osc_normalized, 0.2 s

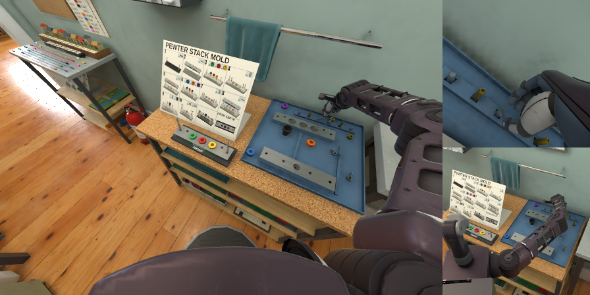R 610 -486 48, 0 0 -100, 85 -53 0, 18, tips 13 24 104, 20 54 105, 5 54 105, -9 34 56, -17 33 50. Base. Camera 123 -6 511, 57 -2 -82, -3 -100 0

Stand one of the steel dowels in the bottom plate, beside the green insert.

[0.018, 0.016, -0.075, 0.000, 0.000, 0.000, 0.57, 0.000, 0.000, 0.000, 0.000, 0.000, 0.000, 0.000, 0.000, 0.000, 0.000, 0.000, 0.000, 0.000, 0.000, 0.000, 0.000, 0.000, 0.000]
